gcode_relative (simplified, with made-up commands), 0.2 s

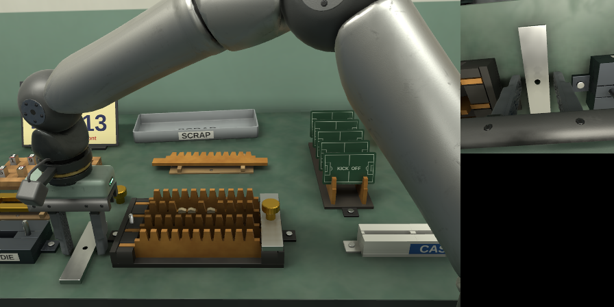R 320 507 815, 0 0 -100, 0 100 0, 41. Camera -205 260 1239, 88 5 -47, 4 -100 -3

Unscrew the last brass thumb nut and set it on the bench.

G91 G1 X0.5 Y-1.0 Z22.8 A0.0 B0.0 C-0.3 S41.0
